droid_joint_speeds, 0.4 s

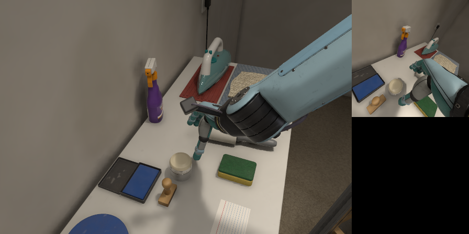R joints -3 22 -28 121 118 -36 -34, 681 -367 155, 29 -19 -94, -34 -93 9, 90, tips 15 -6 124, 21 99 126, 4 100 125, -13 99 121, -28 98 105. Torso joints 619. Camera 883 36 608, -27 -71 -65, -92 38 -3

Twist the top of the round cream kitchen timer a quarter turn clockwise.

[-0.03, -0.13, 0.01, 0.06, 0.01, -0.08, -0.04, 0.06, 0.000, 0.000, 0.000, 0.000, 0.000, 0.000, 0.000, 0.000, 0.000, 0.000, 0.000, 0.000, 0.000, 0.000, 0.000, 0.000]
